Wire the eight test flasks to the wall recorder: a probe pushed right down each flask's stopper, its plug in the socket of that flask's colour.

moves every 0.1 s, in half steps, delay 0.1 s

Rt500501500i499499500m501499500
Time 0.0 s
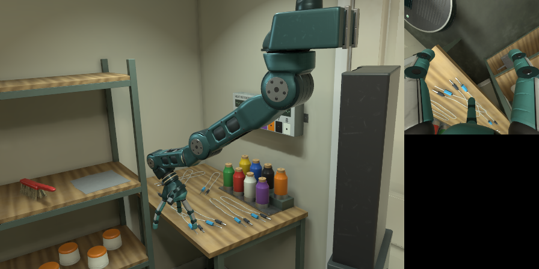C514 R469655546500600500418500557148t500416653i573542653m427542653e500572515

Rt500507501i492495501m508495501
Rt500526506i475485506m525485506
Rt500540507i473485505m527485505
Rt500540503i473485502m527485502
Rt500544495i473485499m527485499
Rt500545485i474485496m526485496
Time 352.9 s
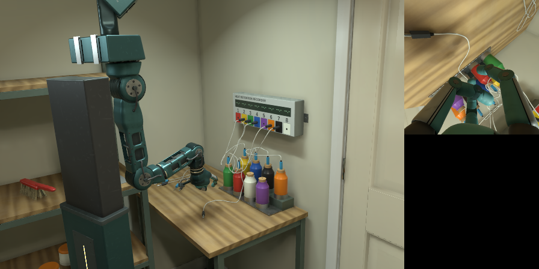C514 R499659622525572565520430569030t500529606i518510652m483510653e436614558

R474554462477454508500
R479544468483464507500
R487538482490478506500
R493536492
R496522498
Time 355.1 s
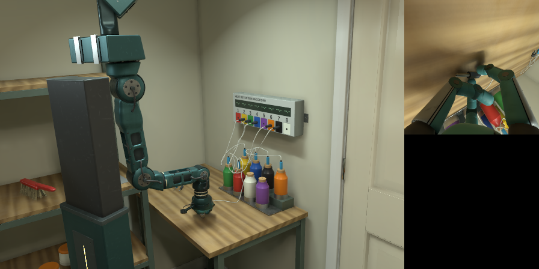C514 R493683609502581559502441581029t500529606i517510652m483510653e436614558

Ri485491494m516491493
Ri481489490m519489489
Ri481489489m520489488
hold
hold
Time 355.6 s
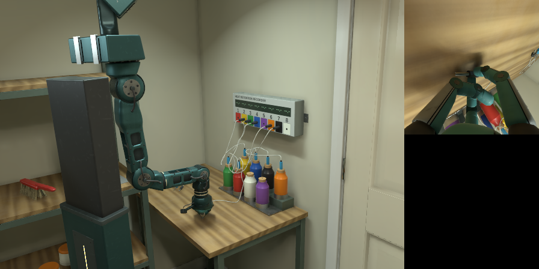C514 R493682609502581559502441581020t500529606i511507652m489506652e436614558

hold
hold
R500482500
R500462500500498500500
R502456499500484500500
R501464497500468500500
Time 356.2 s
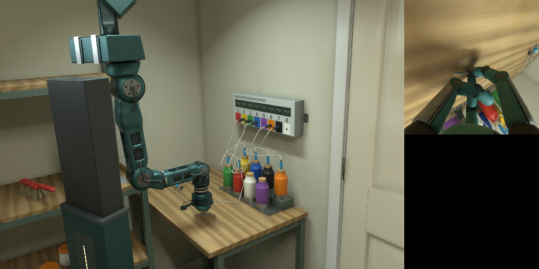C514 R493676609499581559499441581020t500529606i511506652m489506652e436614558

R504474495500454500500
R505484493500444500500
R506492490500440500500
R505496488500438500500
R502498487498438501500
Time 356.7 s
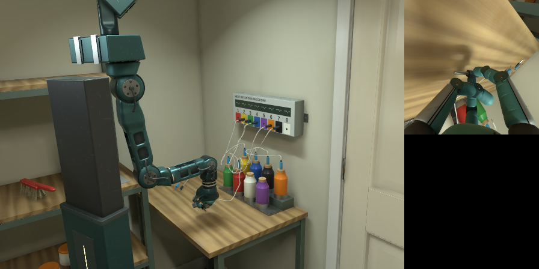C514 R494672607471581551460441570020t500529606i511506652m489506652e444613561

R501502486498438501500
R501508486500438500500
R504512486500436500500
R503516489500436500500
R501518490500438500500
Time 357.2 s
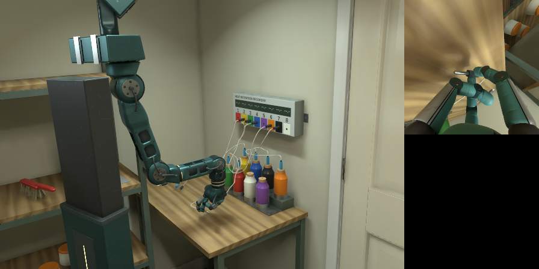C514 R493675602447581526428441537020t500529606i511506652m489506652e452611565

R500522493502448499500
R502526496501464497500
R499530498499482498500
R497530499500494496500
R497518499496500472500
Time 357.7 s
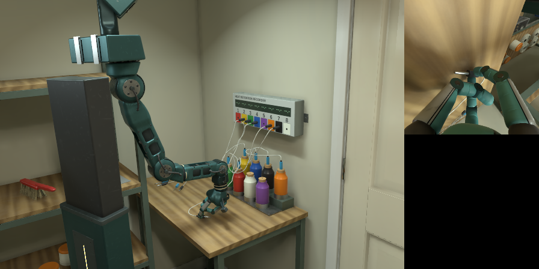C514 R493682601443581510420442514020t500529606i511506652m489506652e455610568

R494504501491500448500
R489500501488500435500
R488502500489500433500
R488504500489500433500
R488508500490502434500
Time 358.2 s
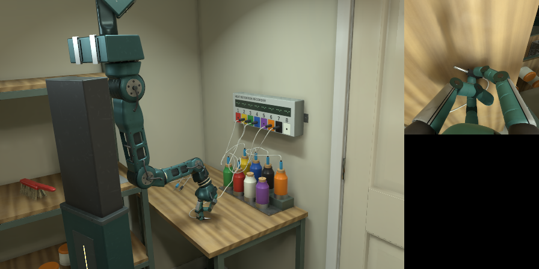C514 R493681601494600500402494517019t500529606i511506652m490506652e434614557

R488510500490502434500
R488510500490500434500
R490512499487500434500
R491514501488500435500
R493514500490500439500
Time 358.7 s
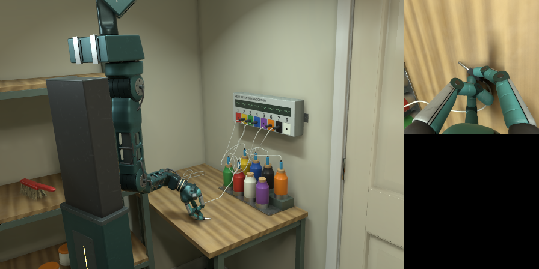C514 R492681601552585490416552515018t500529606i511506652m490506651e432614552

R493516500491500443500
R496514500494500457500
hold
R503500498
R503486498
